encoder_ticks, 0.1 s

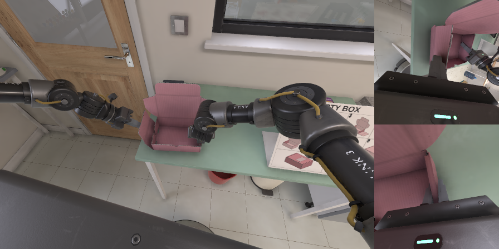R joints 80 -11 -119 76 -54 -33 -15, 557 69 883, 50 10 -86, 20 -98 1, 9. L joints 89 69 -122 112 -23 4 -46, 477 326 969, 31 -55 -77, 2 -81 59, 0. Torso joints 846. Base. Camera 121 20 1534, 58 15 -80, 25 -97 0
2959,1927,690,2915,1438,1675,1874,9,3065,2832,659,3324,1786,2088,1524,0,846,0,0,2048

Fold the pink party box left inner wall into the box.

2956,1925,685,2915,1441,1667,1874,0,3129,2697,670,3399,1614,1899,1727,18,846,0,0,2048
